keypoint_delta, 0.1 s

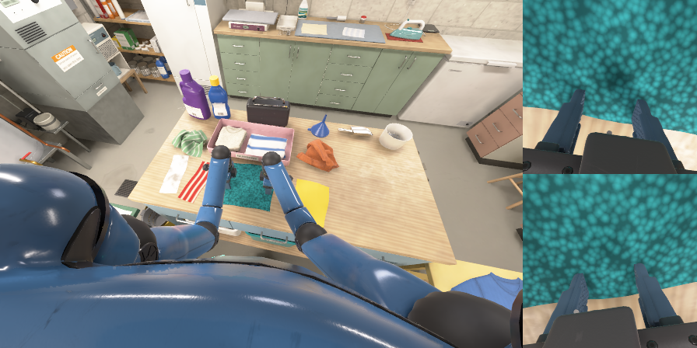R 39 782 411, 0 100 0, 16 0 99, 54. L -164 782 443, 0 100 0, -16 0 -99, 56. Base. Camera 798, 0 85 53, 100 0 0

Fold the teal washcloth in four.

R500502500499500495501500504 L501502501499499503498500494 B500500500
